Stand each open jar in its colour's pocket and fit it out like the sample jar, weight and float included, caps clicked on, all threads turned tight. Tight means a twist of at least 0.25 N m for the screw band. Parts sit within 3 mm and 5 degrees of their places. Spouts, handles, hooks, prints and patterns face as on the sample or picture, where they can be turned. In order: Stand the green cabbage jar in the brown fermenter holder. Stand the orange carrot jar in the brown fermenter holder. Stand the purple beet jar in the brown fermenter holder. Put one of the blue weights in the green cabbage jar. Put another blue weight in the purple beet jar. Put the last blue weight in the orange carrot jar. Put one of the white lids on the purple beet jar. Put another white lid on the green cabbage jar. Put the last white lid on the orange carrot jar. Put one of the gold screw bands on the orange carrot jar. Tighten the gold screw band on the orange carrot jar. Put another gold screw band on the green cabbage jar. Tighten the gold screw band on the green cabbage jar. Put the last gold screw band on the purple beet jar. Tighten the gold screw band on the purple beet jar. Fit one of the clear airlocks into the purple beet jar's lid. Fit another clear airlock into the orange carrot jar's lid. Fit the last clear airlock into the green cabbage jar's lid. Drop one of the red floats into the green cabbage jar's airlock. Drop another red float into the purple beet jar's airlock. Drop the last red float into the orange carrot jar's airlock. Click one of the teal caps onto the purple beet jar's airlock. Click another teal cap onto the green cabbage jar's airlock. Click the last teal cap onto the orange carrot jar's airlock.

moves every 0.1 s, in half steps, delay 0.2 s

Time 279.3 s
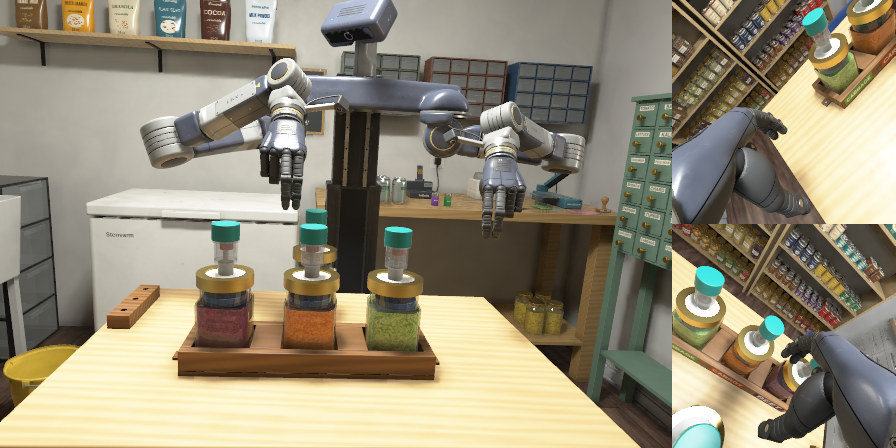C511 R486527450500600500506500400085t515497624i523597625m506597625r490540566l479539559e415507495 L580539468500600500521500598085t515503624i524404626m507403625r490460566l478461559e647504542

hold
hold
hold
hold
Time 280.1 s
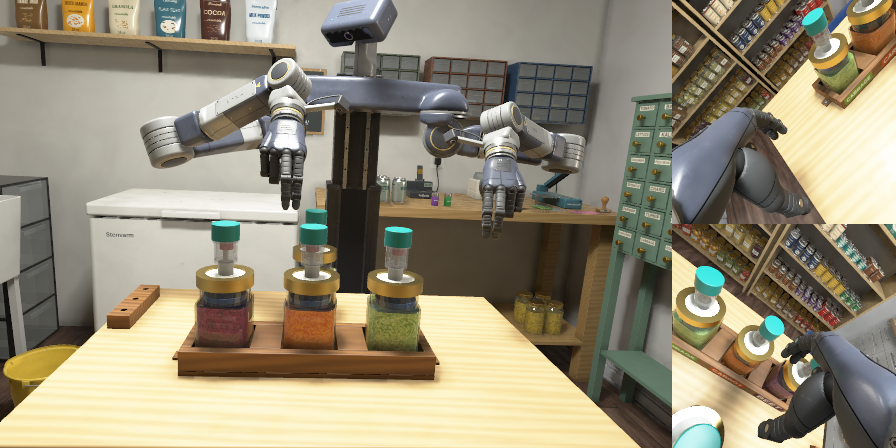C511 R486527450500600500506500400085t515497624i523597625m506597625r490540566l479539559e415507495 L580539468500600500521500598085t515503624i524404626m507403625r490460566l478461559e647504542

done
